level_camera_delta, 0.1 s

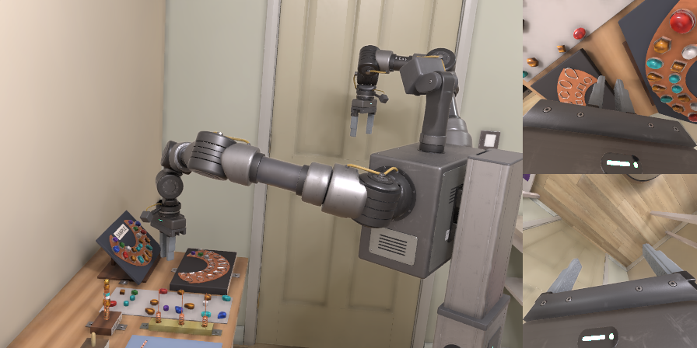R 388 286 1952, 0 100 0, -62 0 -78, 110. L -226 595 1425, 0 100 0, -68 0 74, 19. Base. Camera 670, 2 23 97, 100 -7 0

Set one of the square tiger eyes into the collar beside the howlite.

R500500500 L461501455500459500500 B500500500
